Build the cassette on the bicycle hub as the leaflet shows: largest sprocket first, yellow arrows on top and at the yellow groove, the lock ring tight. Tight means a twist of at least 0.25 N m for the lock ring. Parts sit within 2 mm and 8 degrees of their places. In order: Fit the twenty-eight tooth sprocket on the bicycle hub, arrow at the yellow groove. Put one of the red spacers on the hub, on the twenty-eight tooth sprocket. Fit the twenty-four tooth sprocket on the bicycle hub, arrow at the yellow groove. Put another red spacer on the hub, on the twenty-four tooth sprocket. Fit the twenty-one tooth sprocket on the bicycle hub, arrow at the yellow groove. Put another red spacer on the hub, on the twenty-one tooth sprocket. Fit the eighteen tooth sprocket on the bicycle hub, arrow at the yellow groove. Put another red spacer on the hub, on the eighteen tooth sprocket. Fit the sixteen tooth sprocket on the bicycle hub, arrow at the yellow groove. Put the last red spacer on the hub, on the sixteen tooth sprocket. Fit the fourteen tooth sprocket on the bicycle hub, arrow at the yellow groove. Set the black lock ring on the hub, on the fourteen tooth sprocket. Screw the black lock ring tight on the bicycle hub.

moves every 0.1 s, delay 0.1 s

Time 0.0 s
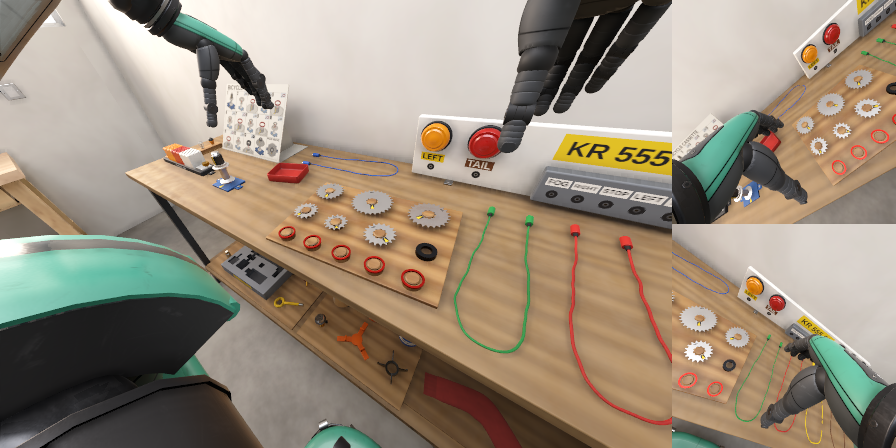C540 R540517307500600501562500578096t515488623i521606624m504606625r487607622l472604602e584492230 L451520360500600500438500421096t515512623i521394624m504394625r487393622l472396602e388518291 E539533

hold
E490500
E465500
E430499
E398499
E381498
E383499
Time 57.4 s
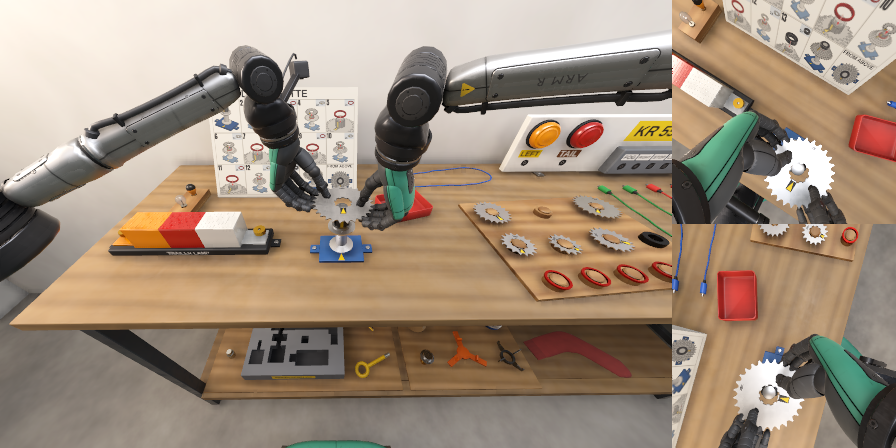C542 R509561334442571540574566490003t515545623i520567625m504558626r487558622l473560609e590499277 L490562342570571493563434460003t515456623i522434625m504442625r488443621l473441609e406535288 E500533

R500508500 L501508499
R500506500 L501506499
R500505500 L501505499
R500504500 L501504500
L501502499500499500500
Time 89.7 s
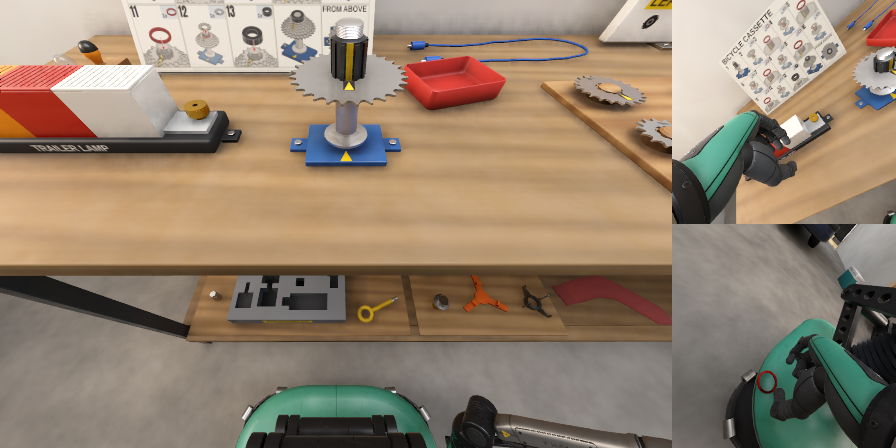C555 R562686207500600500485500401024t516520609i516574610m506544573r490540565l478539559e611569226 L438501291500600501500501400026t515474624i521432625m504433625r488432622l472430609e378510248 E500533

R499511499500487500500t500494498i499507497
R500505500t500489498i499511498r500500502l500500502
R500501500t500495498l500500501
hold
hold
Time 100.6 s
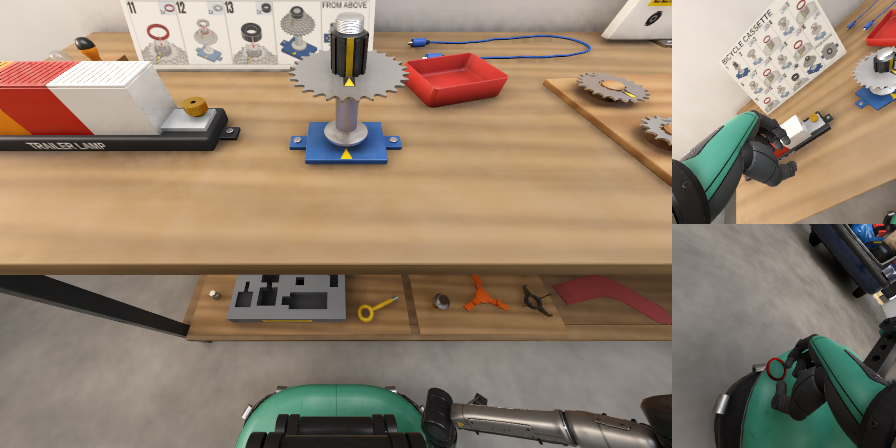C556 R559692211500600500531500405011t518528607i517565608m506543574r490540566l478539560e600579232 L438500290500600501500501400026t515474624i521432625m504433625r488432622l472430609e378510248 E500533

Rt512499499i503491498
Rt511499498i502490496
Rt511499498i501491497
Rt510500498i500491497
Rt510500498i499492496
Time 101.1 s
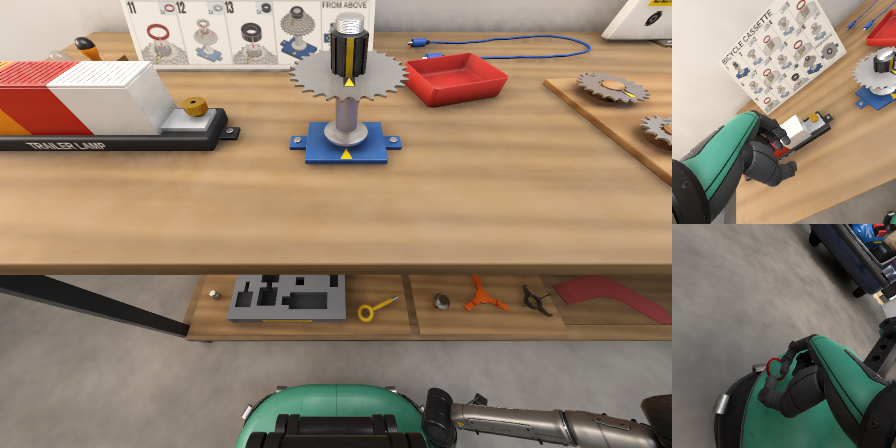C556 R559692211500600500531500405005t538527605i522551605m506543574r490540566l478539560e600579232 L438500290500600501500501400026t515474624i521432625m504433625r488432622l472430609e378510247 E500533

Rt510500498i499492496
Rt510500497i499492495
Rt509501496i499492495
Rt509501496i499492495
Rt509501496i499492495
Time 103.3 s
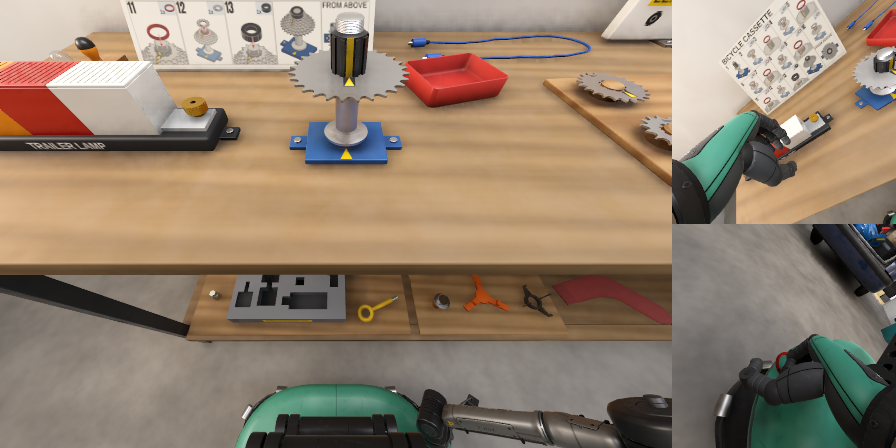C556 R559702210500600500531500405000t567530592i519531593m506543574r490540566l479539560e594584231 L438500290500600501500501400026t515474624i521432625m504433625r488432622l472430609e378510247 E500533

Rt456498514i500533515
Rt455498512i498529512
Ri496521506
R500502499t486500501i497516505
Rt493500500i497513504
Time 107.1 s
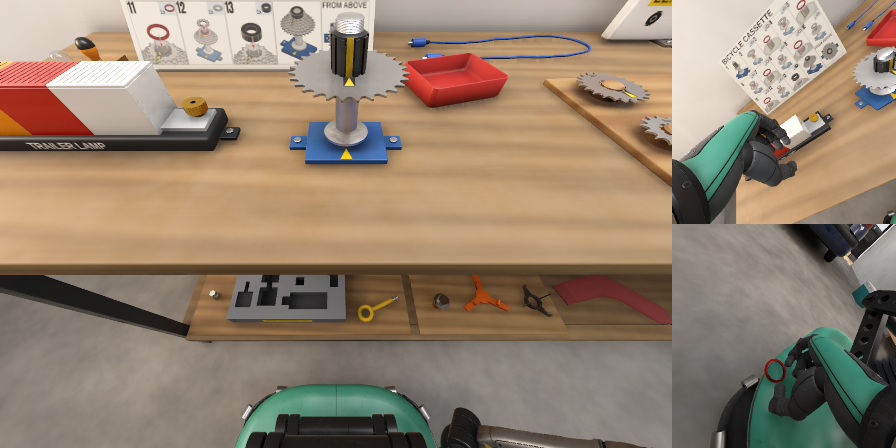C556 R562693201500600500497500400017t522523606i518567609m506543574r490540566l478539560e606576225 L438500290500600501500501400026t515474624i521432625m504433625r488432622l472430609e378510248 E500533

Rt511499499i502489494
Rt511500499i501490493
Rt510500498i500491492
Rt510500498i499491492
Rt510500497i499492491
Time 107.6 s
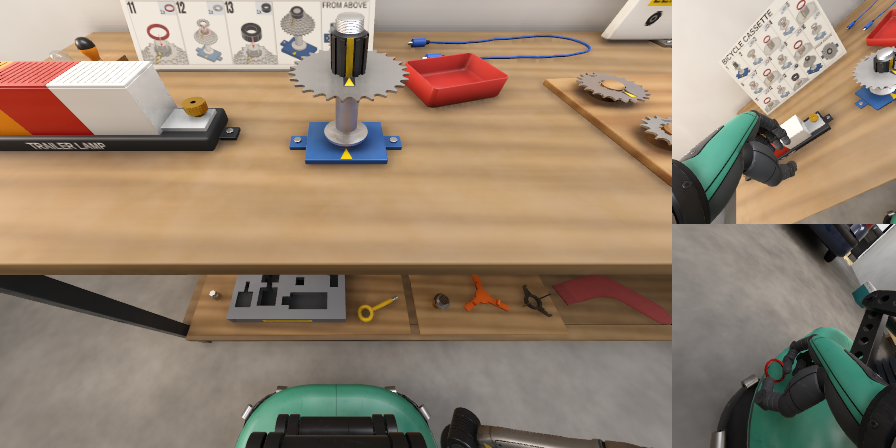C556 R562693201500600500497500400009t540523605i521550597m506543574r490540566l478539560e606576225 L438500290500600501500501400026t515474624i521432625m504433625r488432622l472430609e378510248 E500533

Rt510500497i499493491
Rt510501496i499494491
Rt510501496i500495491
Rt510501496i500495491
Rt510501495i500496491
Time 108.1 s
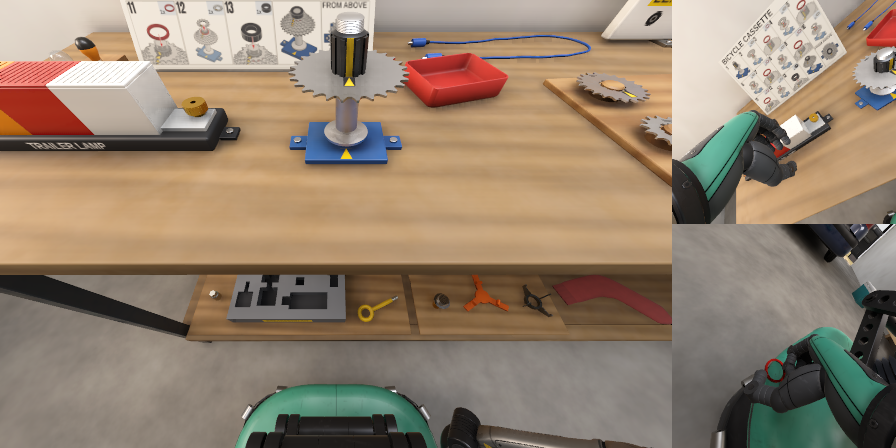C556 R562693201500600500497500400003t555524599i520540584m506543574r490540566l478539560e605576225 L438500290500600501500501400026t515474624i521432625m504433625r488432622l472430609e378510248 E500533

R501504500t509502495i499497491
R501509500t509502494i499498491
R501513500i500500493
R500513500i500501494
R500511500i500502496
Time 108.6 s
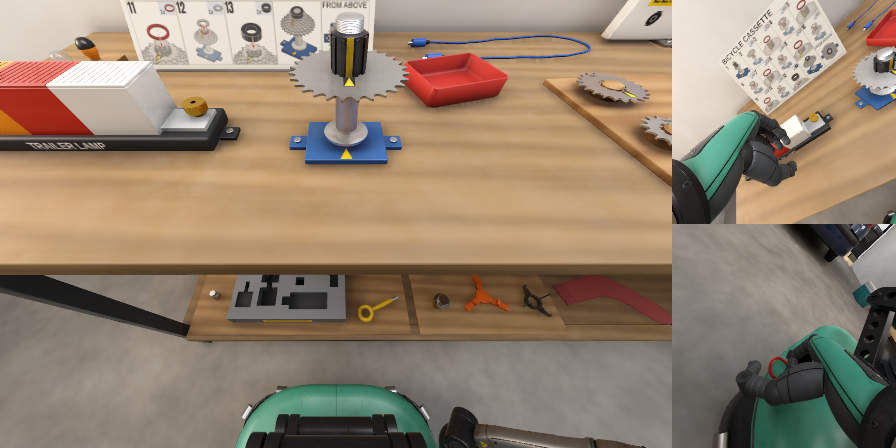C556 R562697201500600500497500400000t568526592i520536570m506543574r490540566l479539560e604578225 L438500290500600501500501400026t515474624i521432625m504433625r488432622l472430609e378510247 E500533

R500509500i500502497
R500507500i500503497
R500505500i501503497
R500503500i501503497
hold
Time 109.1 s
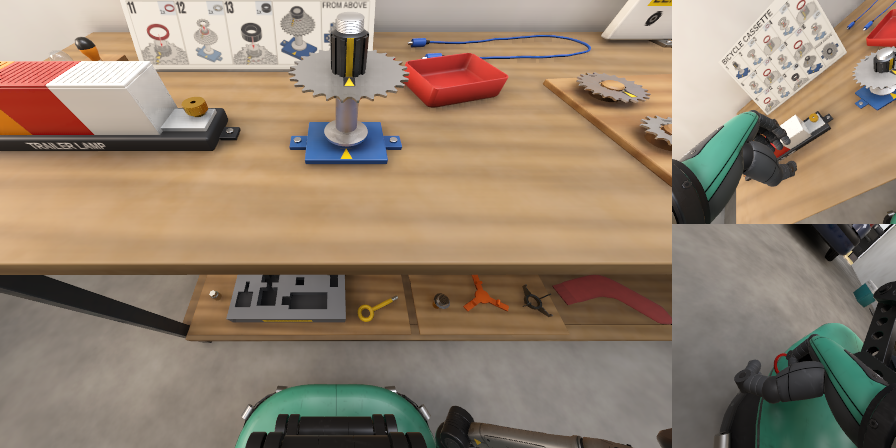C556 R562701201500600500497500400001t569526591i520540565m506543574r490540566l479539560e601581225 L438500290500600501500501400026t515474624i521432625m504433625r488432622l472430609e378510247 E500533

hold
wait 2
Rt478498511i501508530
Rt454498515i498522541
R500501500t452499513
Ri497521518
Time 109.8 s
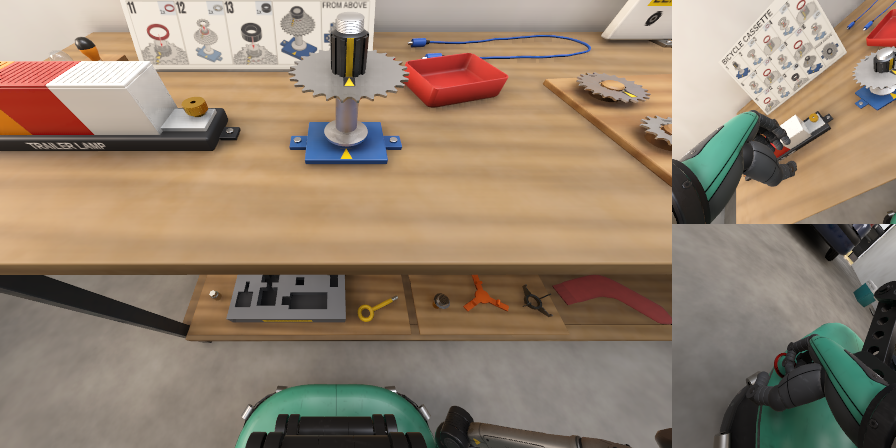C556 R562701201500600500497500400010t539523605i522552597m506543574r490540566l479539560e601581225 L438500290500600501500501400026t515474624i521432625m504433625r488432622l472430609e378510248 E500533

R500500500t488500501i496512506
Rt494500500
Rt496499500
Rt496499500i499502501
hold
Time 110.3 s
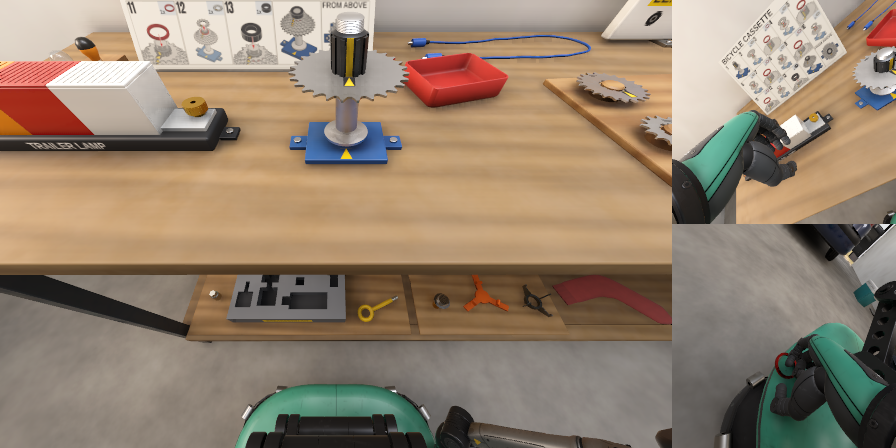C556 R562701201500600500497500400016t516525606i517569607m506543574r490540566l479538560e601581225 L438500290500600501500501400026t515474624i521432625m504433625r488432622l472430609e378510247 E500533

Ri499502501
hold
Rt500500501i499503502
Rt502501500i500500501
Rt502504500i500496501
Rt502505500
Ri500495500
Ri501495500
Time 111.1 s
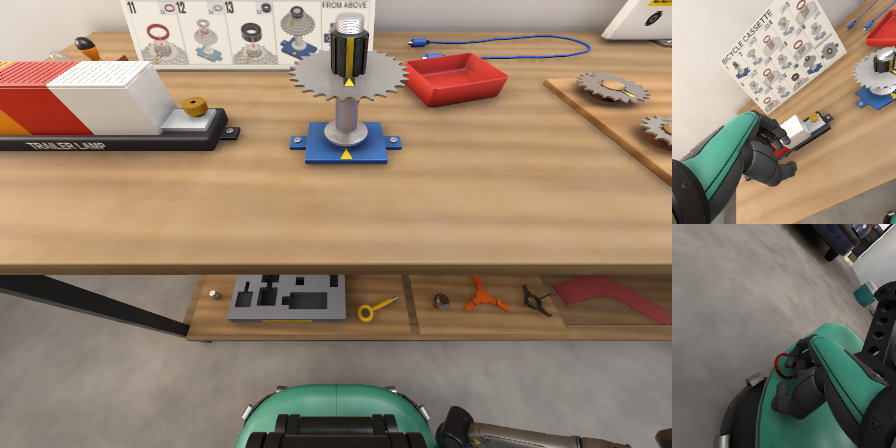C556 R562701201500600500497500400012t517528606i517566607m506543574r490540566l479538560e601581225 L438500290500600501500501400026t515474624i521432625m504433625r488432622l472430609e378510248 E500533

Ri501495500
Rt501502500i501496500
Rt500502500i500496500
Rt500503500i500496500
Rt500504500i500496501
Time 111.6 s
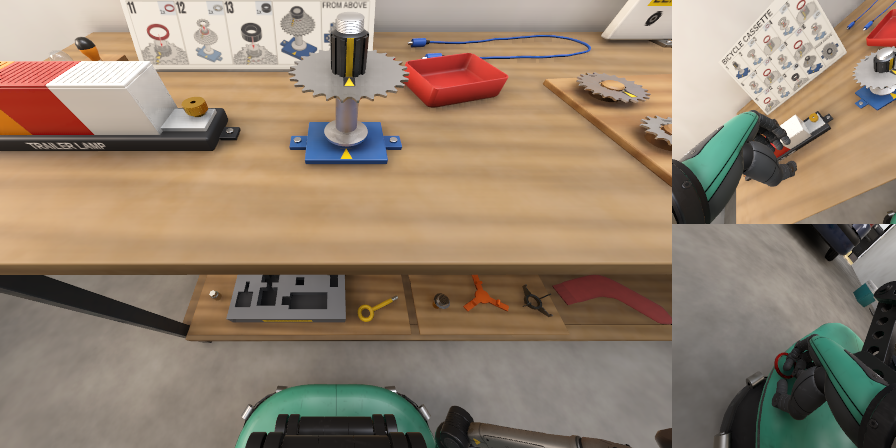C556 R562701201500600500497500400006t517531606i518560607m506543574r490540566l479538560e601581225 L438500290500600501500501400026t515474624i521432625m504433625r488432622l472430609e378510248 E500533

Rt500504500i500496501
Ri500496500
Rt500503500i500495500
Rt500503500i500495500
Ri500496500
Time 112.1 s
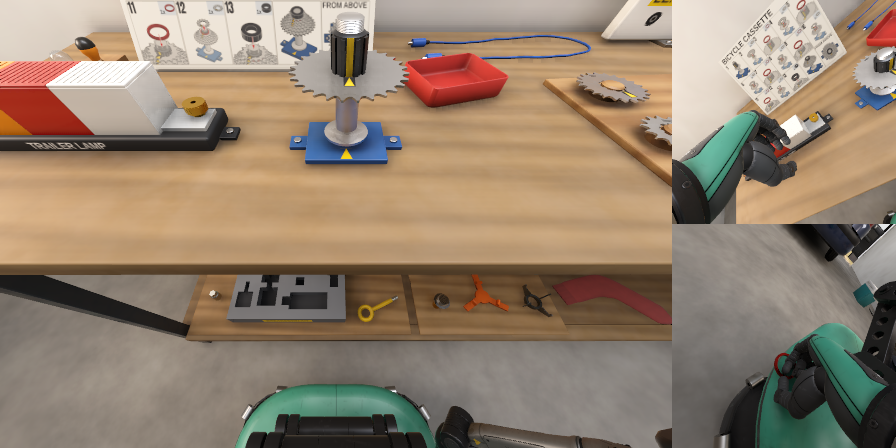C556 R562701201500600500497500400000t517536606i519555608m506543574r490540566l479538560e601581225 L438500290500600501500501400026t515474624i521432625m504433625r488432622l472430609e378510248 E500533

Rt500503500i500497500
Rt500503500
Rt500499500i500500501
Rt500501499i500498499m500500499r500500499l500501499
Rt501503498i501496498m500500497r500500497l501500497
Rl501501497
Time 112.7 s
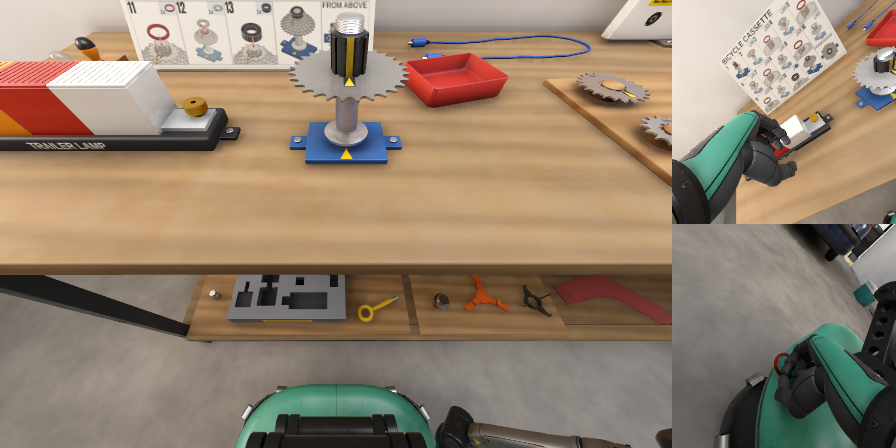C556 R562701201500600500497500400000t517538606i519553608m506543574r490540566l478539559e601581225 L438500290500600501500501400026t515474624i521432625m504433625r488432622l472430609e378510248 E500533

Rm500500497r500500497
R500499500m500500497r500500497l501500497
R500497500m500500497l500500498
R500496500i500497499m500500497r500500497l500500498
R499495500m500500497l500501498
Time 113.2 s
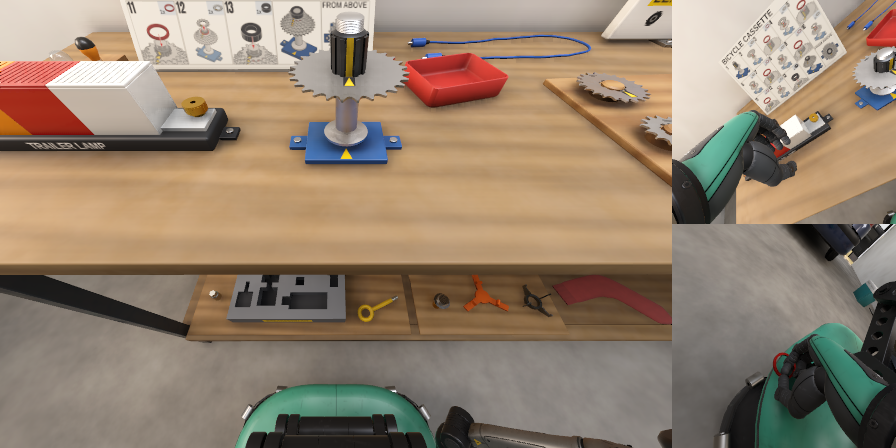C556 R562700201500600500497500400000t518538606i519552608m506543569r490540561l479539555e601580225 L438500290500600501500501400026t515474624i521432625m504433625r488432622l472430609e378510247 E500533

R497495500m500500497r500501498
R495496500m500501498l500501499
R492496500
R489496500m500501499r500501499e497501505
R488496500i501497498
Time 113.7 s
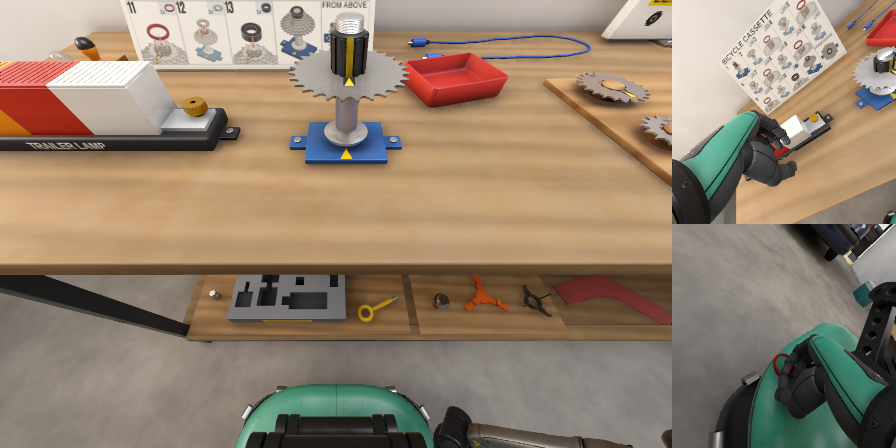C556 R559698201500600500497500400000t518538606i519552608m506544566r490541559l478541553e601580225 L438500290500600501500501400026t515474624i521432625m504433625r488432622l472430609e378510248 E500533

R488497500t501504498i501496498l500501499
R489498499r499501499
R491499500
hold
R498499500
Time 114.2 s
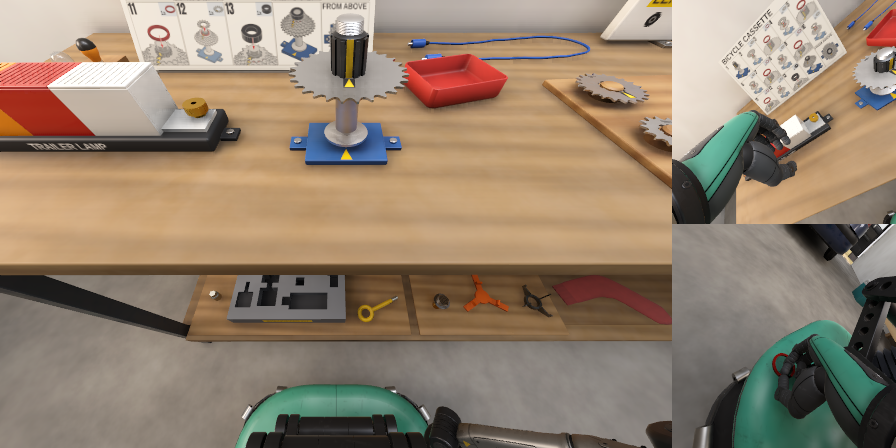C556 R554697201500600500497500400000t518538606i519552608m506545565r490542558l478542552e600581226 L438501290500600501500501400026t515474624i521432625m504433625r488432622l472430609e378510247 E500533

hold
hold
R501500500
hold
hold
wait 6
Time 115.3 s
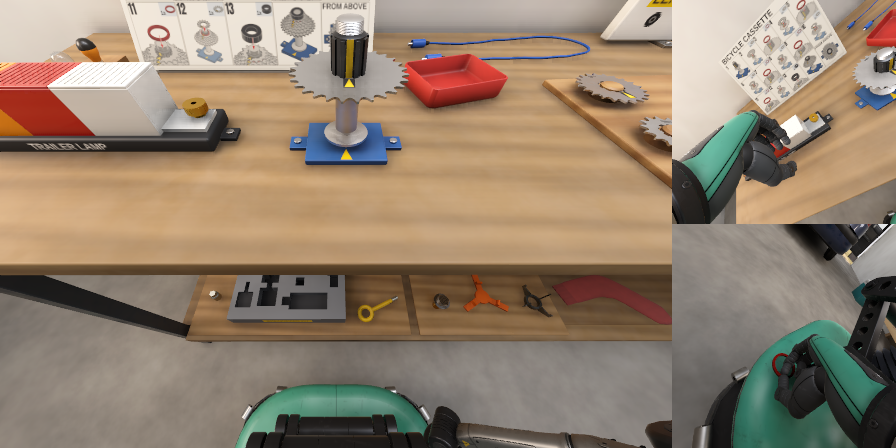C556 R554697201500600500497500400000t518538606i519552608m506545565r490542558l478542552e600581227 L438501290500600501500501400026t515474624i521432625m504433625r488432622l472430609e378510247 E500533

hold
hold
hold
hold
hold
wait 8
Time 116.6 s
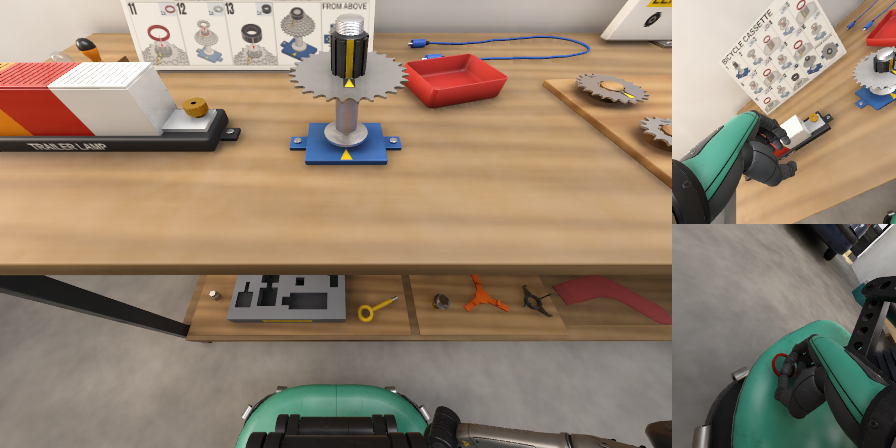C556 R554697201500600500497500400000t518538606i519552608m506545565r490542558l478542552e600581227 L438501290500600501500501400026t515474624i521432625m504433625r488432622l472430609e378510247 E500533

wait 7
R500499500 L500500500
R500497500e500498497 L500501500e499498497
R500495501e499495494 Le498496494
R500492501e498491492 Le497493491
R500489501e497488492 Le496492488
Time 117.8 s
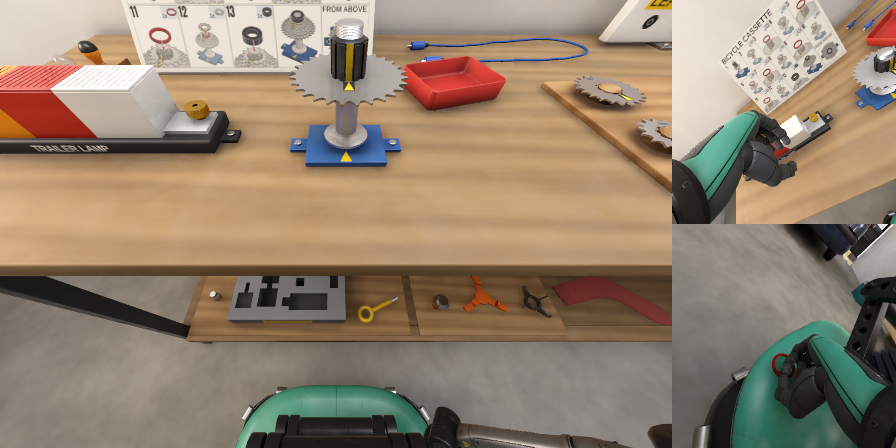C555 R554697202500600500497500400000t518538606i519552608m506545565r490542558l478542552e600582226 L438502291500600501500501400026t515474624i521432625m504433625r488432622l472430609e377510247 E500533

R500486501e497485492 L500501500e495490486
R500484501e496483492 Le494488483
R500483500e496481491 Le494485481
R499481500e495478491 Le494483480
R500479500501500500500e495477491 Le495482480
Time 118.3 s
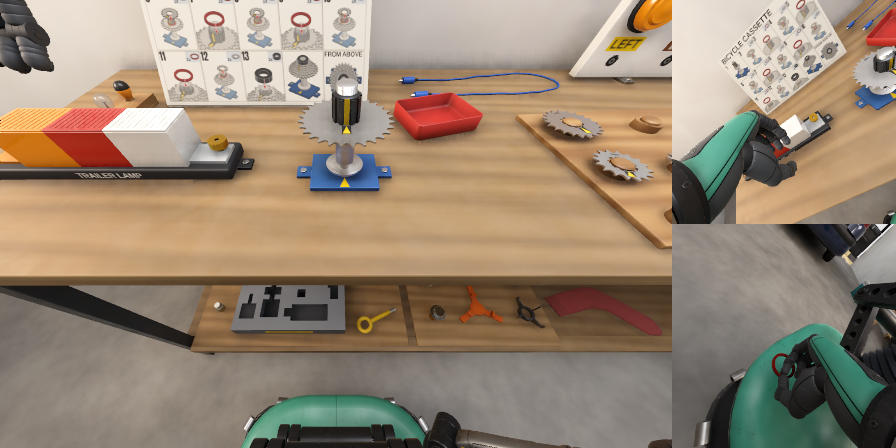C552 R554701208500600500497500400000t518538606i519552608m506545565r490542558l478542552e598585227 L438513296500600501500501400026t515474624i521432625m504433625r488432622l472430609e375516245 E500533

R500478500e496475491 Le495481479
R500477499e496476492 L500501500e495481480
R500477499e496476492 Le496480481
R500477499e496476492 Le497480482
R500477499e496477493 Le497479483
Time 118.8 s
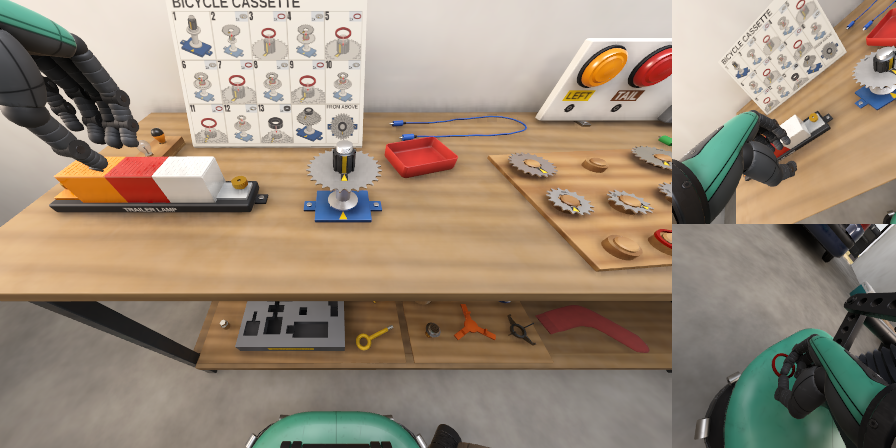C548 R554706215500600501497501400000t518538606i519552608m506545565r490542558l478542552e596588230 L438529304500600501500501400026t515474624i521432625m504433625r488432622l472430609e373522242 E500533

R500478499e496477494 L500499500e498480484
R500479499e495478494 L501499500e498480486
R500481500499500500500e493479493 Le498480486
R500482499e494481494 L500500499e498481488
R500484499e496484495 L500499499e499484490
